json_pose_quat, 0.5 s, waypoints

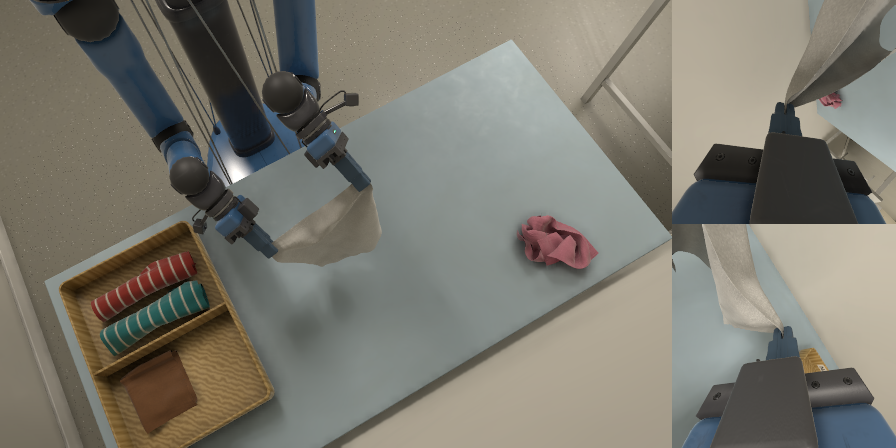R 591 -128 277, 78 31 -55, 63 -41 66, 2. L 598 90 398, 84 26 -48, -55 43 -72, 2. Base. Camera 932 -107 1318, -29 12 -95, 49 87 -4
{"right": {"position": [0.591, -0.128, 0.277], "rotation": [0.125, 0.703, 0.530, 0.458], "gripper": 0.002}, "left": {"position": [0.598, 0.090, 0.398], "rotation": [0.484, -0.507, 0.694, -0.164], "gripper": 0.002}, "base": [0.000, 0.000, 0.000]}

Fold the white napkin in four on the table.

{"right": {"position": [0.555, -0.155, 0.292], "rotation": [0.225, 0.673, 0.585, 0.393], "gripper": 0.005}, "left": {"position": [0.559, 0.087, 0.358], "rotation": [0.407, -0.571, 0.671, -0.241], "gripper": 0.003}}
